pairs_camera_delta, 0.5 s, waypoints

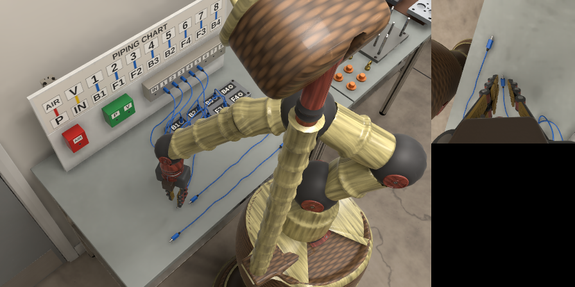R -124 170 1349, -1 56 83, -94 -30 18, 23. Base. Camera 1287, 2 -56 -83

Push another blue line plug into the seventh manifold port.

position x=+12 y=+1 z=+57 rotation rx=+0.0 ry=-0.9 rz=+0.3 | base forward=+0 left=+0 turn_left=+0.0
